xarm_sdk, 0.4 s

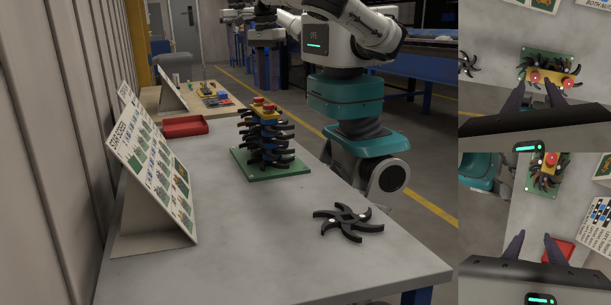R 344 -250 1140, 0 0 -100, 99 11 0, 52. L 340 100 1070, 0 0 -100, 33 -95 0, 52. Base. Camera 657 1160 1272, -16 -92 -35, -98 20 -8
right.set_servo_cartesian([343.7, -249.7, 1139.7, 179.7, 0.3, 96.5])
right.set_gripper_position(344)
left.set_servo_cartesian([339.9, 100.3, 1070.3, -179.8, -0.1, 19.0])
left.set_gripper_position(347)
base.move(0.0, 0.0, 0.0)

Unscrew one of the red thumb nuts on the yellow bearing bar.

right.set_servo_cartesian([329.2, -265.5, 1117.3, 179.9, -0.1, 56.6])
left.set_servo_cartesian([339.9, 100.4, 1064.3, -180.1, -0.2, 19.6])
base.move(-0.1, 0.0, 0.0)
